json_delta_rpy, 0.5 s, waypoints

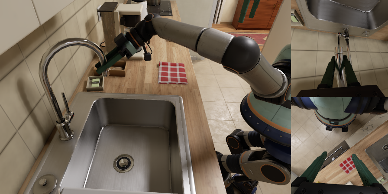R 279 56 1241, 0 0 -100, 0 100 0, 80. L 476 649 1148, 34 76 -56, -92 40 -1, 23. Camera -48 909 1488, 57 -51 -64, -67 -75 0

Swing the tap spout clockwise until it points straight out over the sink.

{"right": {"rotation": {"roll": 0.0, "pitch": -0.1, "yaw": 0.0}}, "left": {"position": {"x": -76.2, "y": 29.5, "z": 0.2}, "rotation": {"roll": -0.5, "pitch": 0.0, "yaw": 2.0}, "grip": 0.23}}
